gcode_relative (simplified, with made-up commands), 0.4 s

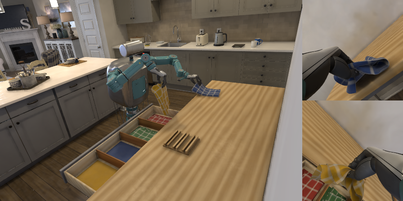R 581 -238 1118, 5 0 -100, 100 0 5, 2, tips 14 32 126, 22 47 124, 4 50 125. L 633 292 932, 61 0 -79, -79 0 -61, 1, tips 15 -35 125, 19 -50 126, 4 -51 126. Base. Camera 1303 -1304 1616, -56 71 -43, 81 58 -11

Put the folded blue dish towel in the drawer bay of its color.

T1 G91 G1 X0.0 Y0.0 Z0.0 A0.0 B0.0 C0.0 S0.0
T2 G91 G1 X1.6 Y-0.2 Z5.8 A0.3 B1.2 C0.0 S0.0
